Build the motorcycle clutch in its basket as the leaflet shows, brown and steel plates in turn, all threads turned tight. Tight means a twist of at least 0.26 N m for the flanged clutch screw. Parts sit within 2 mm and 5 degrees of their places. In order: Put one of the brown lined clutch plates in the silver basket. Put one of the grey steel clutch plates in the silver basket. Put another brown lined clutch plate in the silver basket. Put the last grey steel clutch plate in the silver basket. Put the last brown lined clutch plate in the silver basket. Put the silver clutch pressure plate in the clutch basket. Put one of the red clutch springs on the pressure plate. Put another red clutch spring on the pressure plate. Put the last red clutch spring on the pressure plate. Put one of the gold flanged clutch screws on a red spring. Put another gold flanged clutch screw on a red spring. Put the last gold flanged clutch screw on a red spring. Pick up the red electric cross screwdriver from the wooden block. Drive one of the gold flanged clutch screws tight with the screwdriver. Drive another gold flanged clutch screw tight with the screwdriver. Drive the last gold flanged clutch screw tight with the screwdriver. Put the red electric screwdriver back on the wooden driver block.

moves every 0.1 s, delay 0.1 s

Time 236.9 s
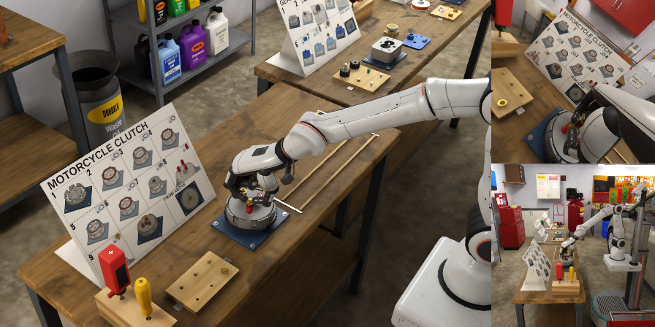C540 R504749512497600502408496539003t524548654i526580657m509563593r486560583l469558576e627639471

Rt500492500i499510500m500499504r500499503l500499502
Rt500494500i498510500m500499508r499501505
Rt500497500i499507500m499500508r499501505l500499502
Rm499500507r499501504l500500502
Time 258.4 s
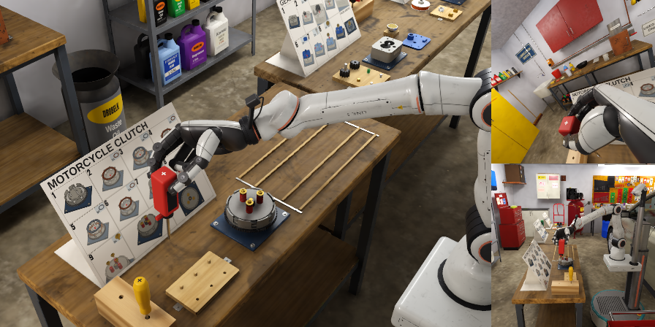C540 R461690470444543429422502563036t518538679i532595677m505596675r486557594l470556584e621640470

R532501530
R532500531499499499500
R532500530
R532500530
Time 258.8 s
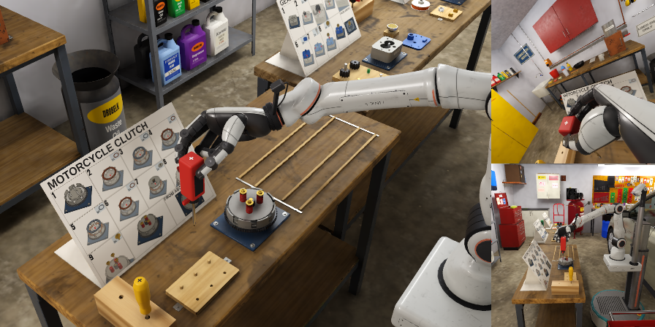C540 R475691483444542429422504563036t518538679i532595677m505596675r486557594l470556584e629639470

R532500530
R532499530499498499500
R532500531
R532500531
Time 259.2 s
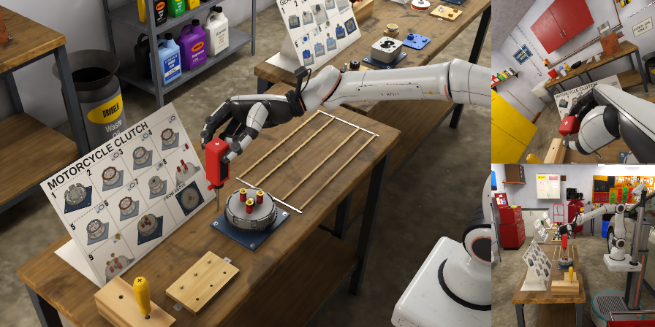C540 R488691496445542428422505562036t518538679i532595677m505596675r486557594l470556584e635638470

R532500530
R531500530499499499500
R531500530
R530500529499499500500
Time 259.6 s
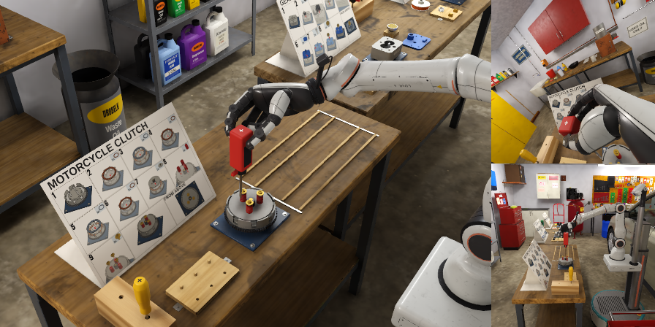C540 R500691508446542427422506562036t518538679i532595677m505596675r486557594l470556584e638638470

R529500528499499500500
R522504521
R513507512
R506505505
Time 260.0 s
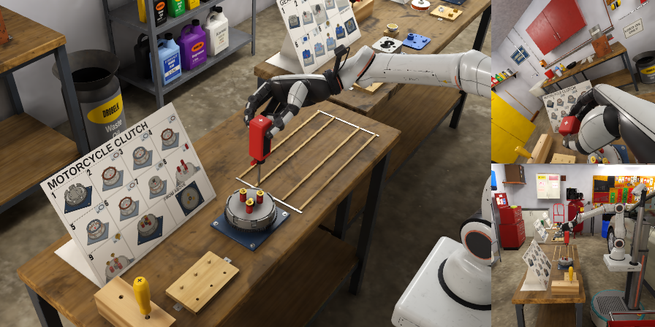C540 R512693520446541427422507562036t518538679i532595677m505596675r486557594l470556584e638638471

hold
hold
R501499500
hold
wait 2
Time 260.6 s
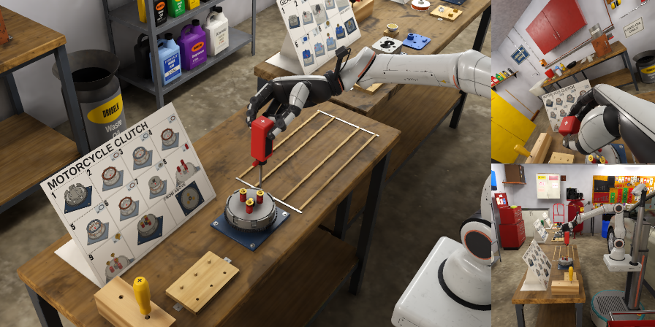C540 R513694521446541426421507561036t518538679i532595677m505596675r486557594l470556584e637638472

hold
hold
R501499499
hold
hold
R501499500
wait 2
R501501499
R501503499
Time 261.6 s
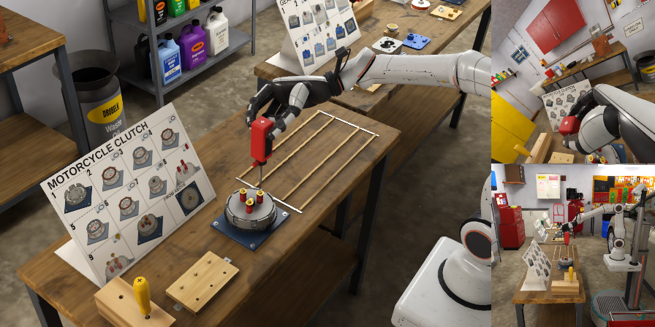C540 R513694520446541426421507561036t518538679i532595677m505596675r486557594l470556584e637638472

R501503499
R501502500
R501502500
R501503500
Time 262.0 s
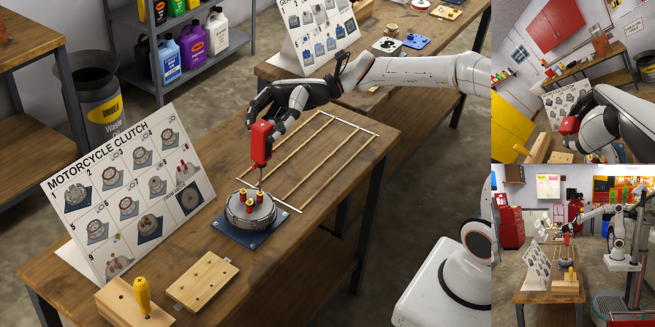C540 R512696520446541426421507561036t518538679i532595677m505596675r486557594l470556584e637638472

hold
hold
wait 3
R502501500
R502502500
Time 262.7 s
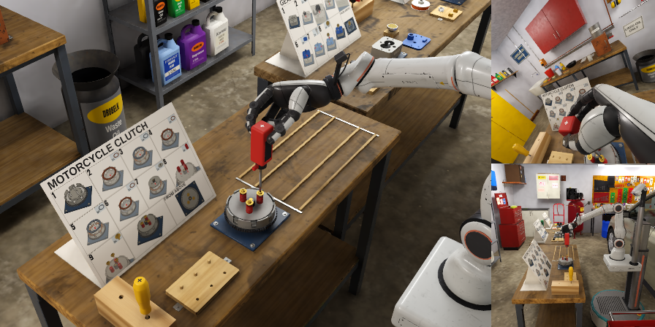C540 R512697520446541426421507561036t518538679i532595677m505596675r486557594l470556584e637638473

R501504500
hold
R501505499
hold
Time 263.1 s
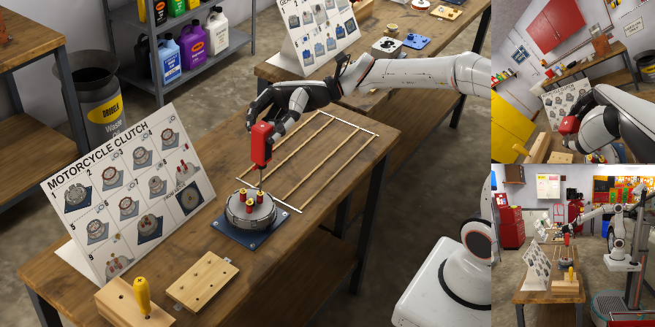C540 R513697520446541426421506561036t519538679i532595677m505596675r486557594l470556584e637638473

hold
hold
R501505500
hold
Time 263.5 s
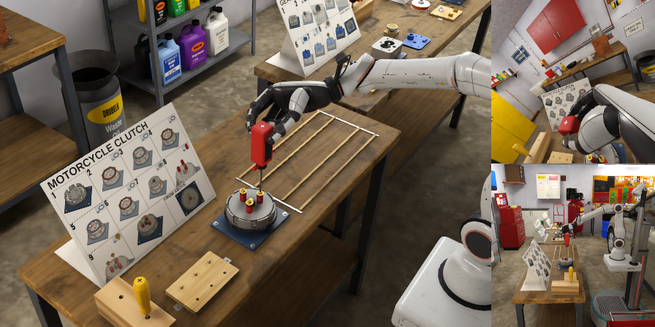C540 R513698520446541426421506561036t520538679i532595677m505596675r486557594l470556584e637638473

hold
R501505499
hold
hold
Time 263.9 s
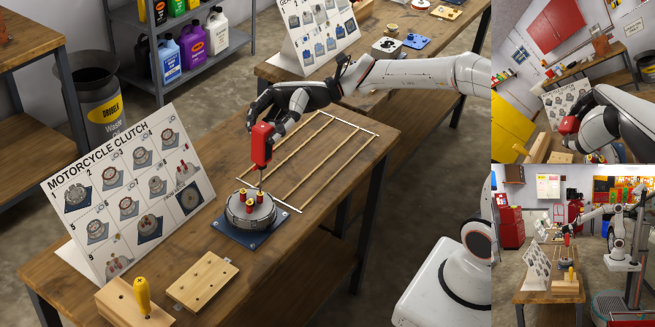C540 R513698520446541426421506561036t520538679i532595677m505596675r486557594l470556584e637638473

R501506500
hold
hold
hold
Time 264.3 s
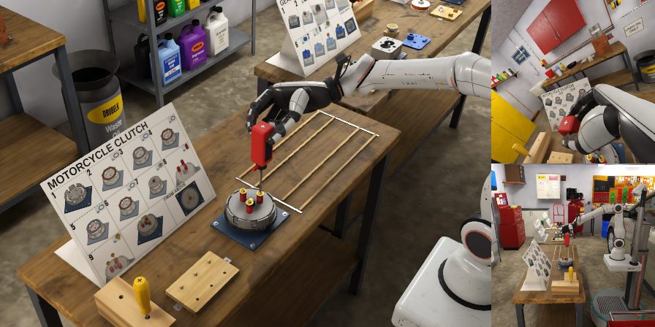C540 R513698520446541426421506561036t520538679i532595677m505596675r486557594l470556584e636638473

R500506499
hold
R501506499
hold
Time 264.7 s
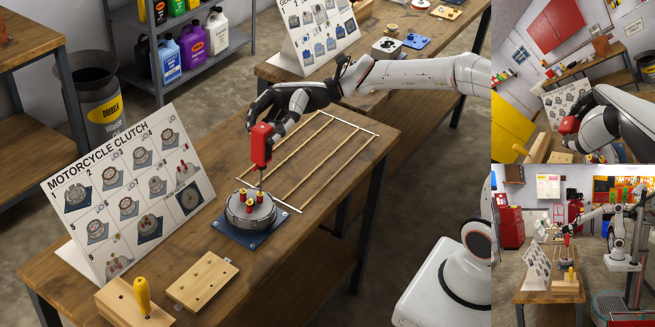C540 R513698520446541426421506561036t520538679i532595677m505596675r486557594l470556584e636638473

hold
R501506500
hold
R501506499
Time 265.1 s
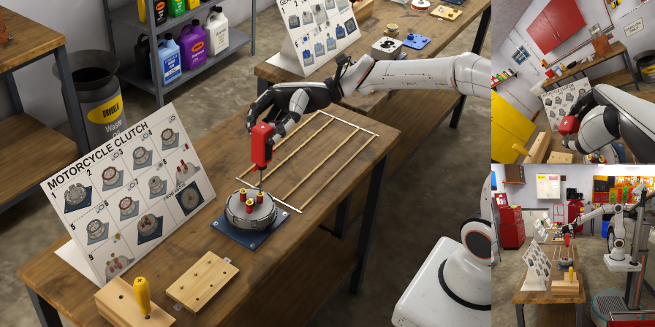C540 R513698520446541426421506561036t520538679i532595677m505596675r486557594l470556584e636638473

hold
R501506499
hold
hold
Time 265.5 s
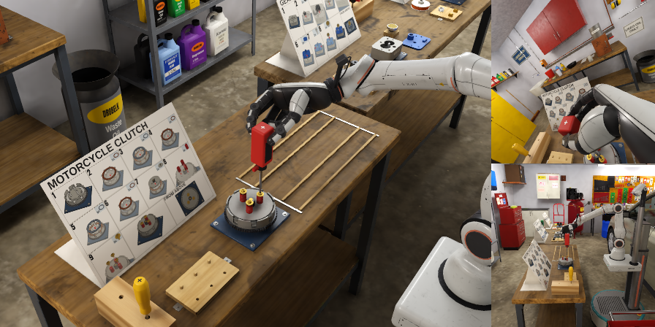C540 R513698520446541426421506561036t520538679i532595677m505596675r486557594l470556584e636638473

hold
hold
hold
hold
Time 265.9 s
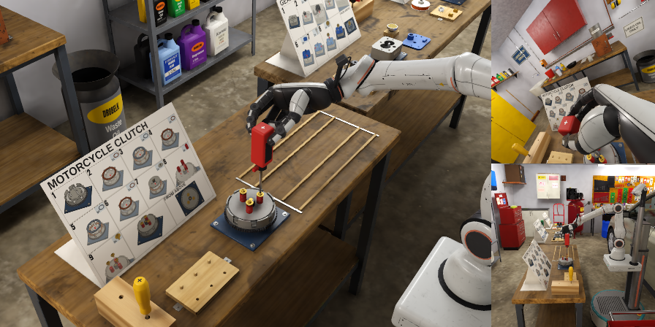C540 R513699520446541426421506561036t520538679i532595677m505596675r486557594l470556584e636638473

hold
hold
hold
hold
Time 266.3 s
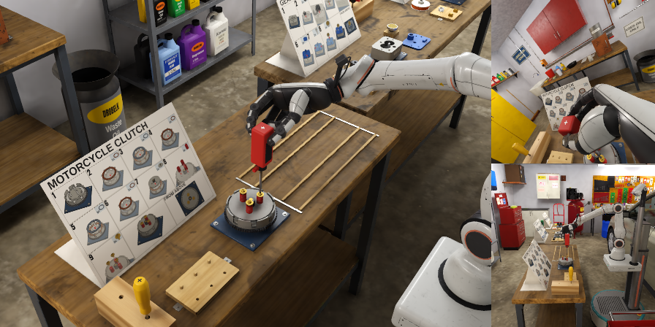C540 R513699520446541426421506561036t519539679i532595677m505596675r486557594l470556584e636638473

hold
hold
hold
hold
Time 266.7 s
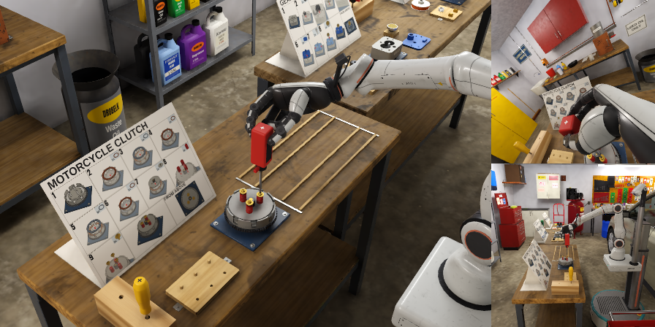C540 R513698520447541425420506560036t518540679i532596677m505598676r486557594l470556584e636638474

hold
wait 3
R500505501500501499500
R500504501
R500503501500500499500
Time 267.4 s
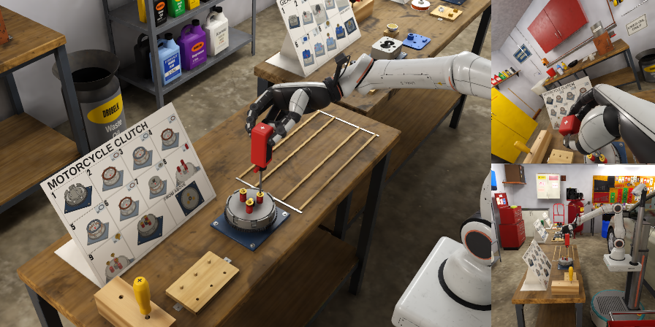C540 R513698520448540425420507559036t518540679i532596677m505598676r486557594l470556584e635638474

R500503500501500499500
R500502500501500500500
R501501500500499500500
R501500501
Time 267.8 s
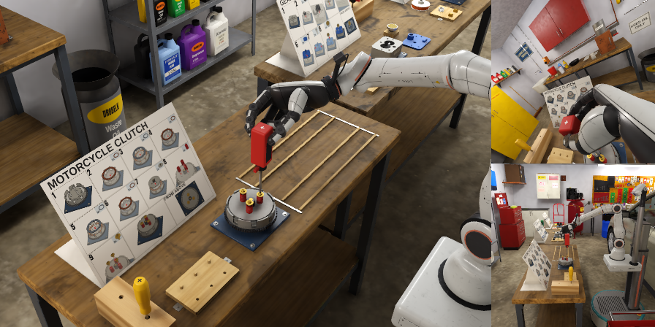C540 R513698520450541424418507557036t518540679i532596677m505598676r486557594l470556584e635638475

R500499501500500499500
R500496500
R500493500
R499487500
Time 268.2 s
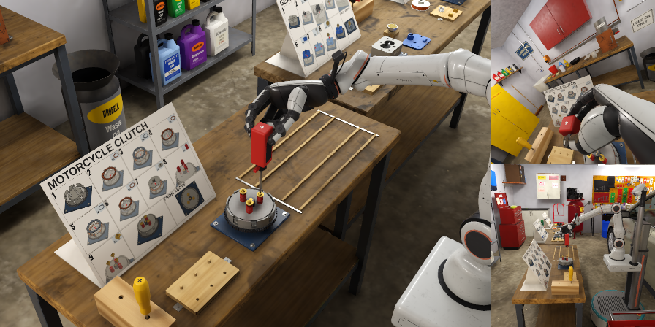C540 R513698520452541423418508556036t517539679i532595677m505598676r486557594l470556584e634639476

R495481501
R485484503501503500500
R474492504500505500500
R475500503500504500500
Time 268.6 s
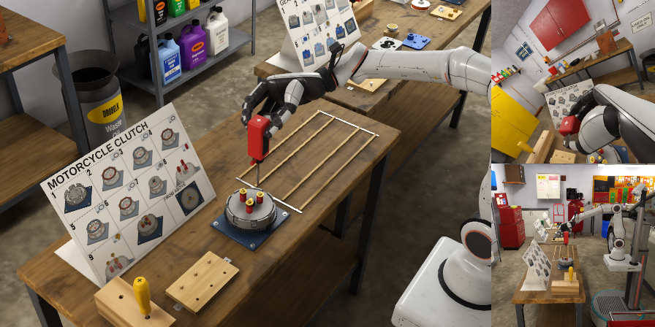C540 R509693521450541424419508558036t517539679i532595677m505597675r486557594l470556584e634639476

R484505503500503500500
R493504502
hold
R502499499
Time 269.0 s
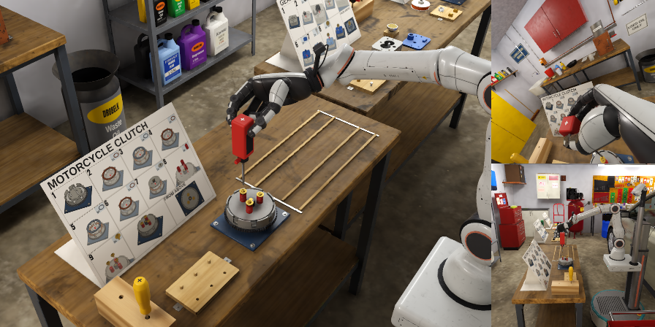C540 R501694522448541426421508560036t517539679i532595677m505597675r486557594l470556584e630639478

R502498499500501500500
hold
hold
hold
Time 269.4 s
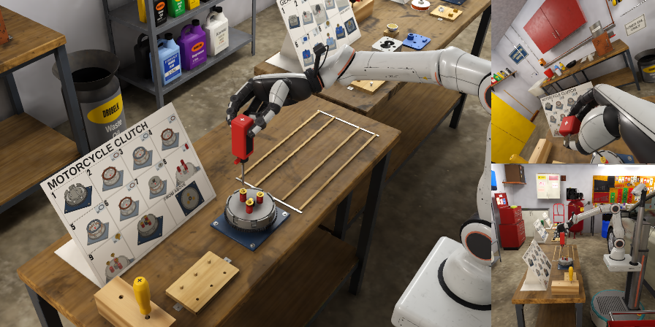C540 R501694522447541426421508561036t517539679i532595677m505597675r486557594l470556584e631639478

R501500497
R500502494
hold
R501499498
hold
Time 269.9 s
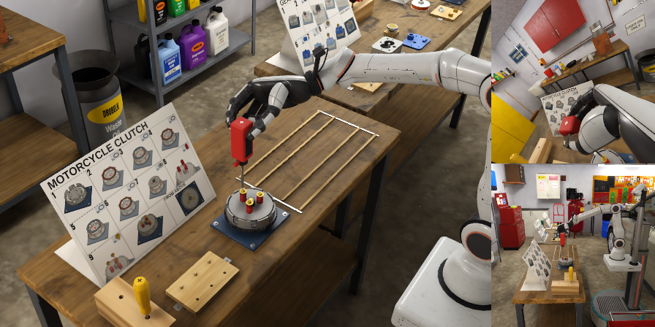C540 R500695521447541426421508561036t517539679i532595677m505597675r486557594l470556584e631639477

hold
hold
R502501500
R503503499
R502505499
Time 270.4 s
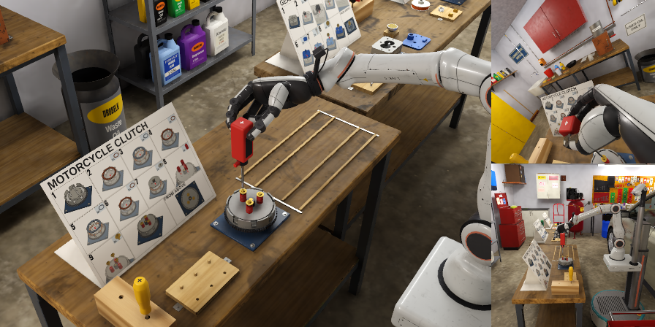C540 R500695521447542426421508561036t517539679i532595677m505597675r486557594l470556584e631639477

R501504500
R501502500
hold
hold
hold
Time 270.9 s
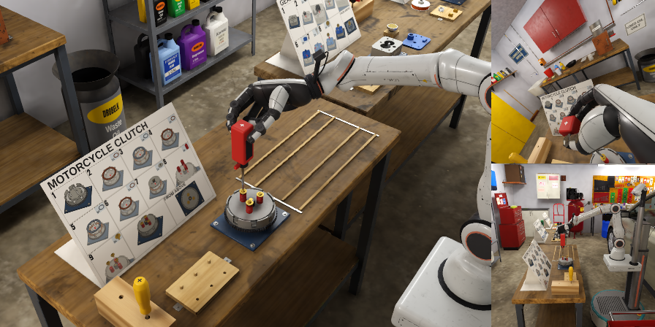C540 R501697521447541426421508561036t517539679i532595677m505597675r486557594l470556584e631639478

hold
R501501500
R501503500
R501504500
R502505500
hold
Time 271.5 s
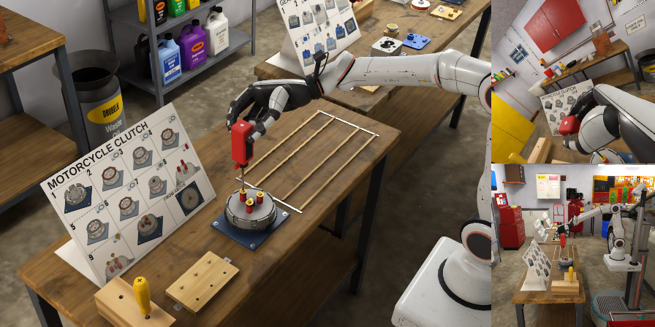C540 R501697521447541426421508561036t518539679i532595677m505597675r486557594l470556584e631639478

hold
R501505499
hold
hold
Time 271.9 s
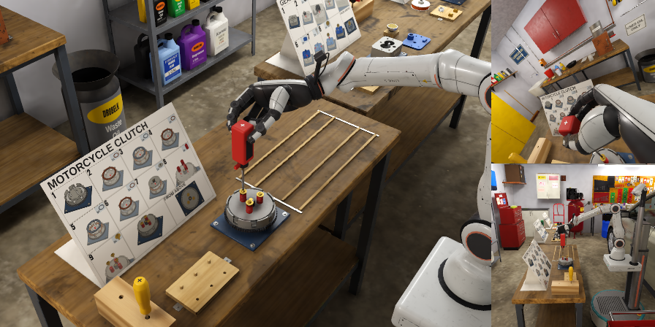C540 R501697521446541426421508561036t518539679i532595677m505597675r486557594l470556584e631639478

hold
R501505499
hold
R501505499
